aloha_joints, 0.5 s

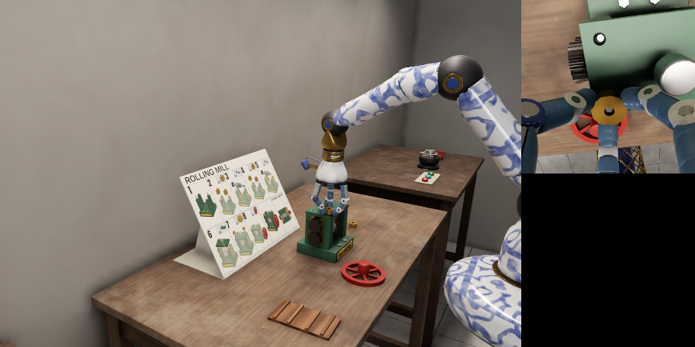R joints -17 33 -22 90 11 58 119, 565 2 960, 2 -3 -100, -60 -80 1, 22, tips 0 -19 147, 18 10 147, -15 9 146. Torso joints 520. Base. Camera 100 1064 1402, 53 -80 -28, -83 -56 1
[-0.289, 0.571, -0.377, 1.576, 0.198, 1.014, 2.074, 0.16, 0.000, -0.019, 0.147, 0.018, 0.010, 0.147, -0.015, 0.009, 0.146, 0.520, 0.000, 0.000, 0.000]

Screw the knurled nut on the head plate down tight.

[-0.430, 0.614, -0.580, 1.576, 0.333, 1.034, 2.859, 0.05, 0.000, -0.001, 0.138, -0.003, -0.004, 0.134, 0.004, -0.002, 0.134, 0.520, 0.000, 0.000, 0.000]
